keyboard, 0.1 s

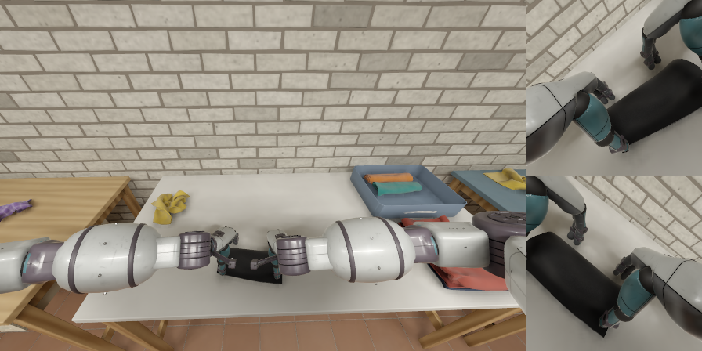R 42 666 362, -1 100 0, -9 0 100, 100, tips 22 -3 153, 30 118 155, 6 118 155. L -130 666 372, 1 100 0, -20 0 -98, 100, tips 21 3 153, 30 -118 155, 5 -118 155. Base. Head 0 38. Camera 1501, 0 62 79, 100 0 0

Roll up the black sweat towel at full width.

R> f2 x1 L> f2
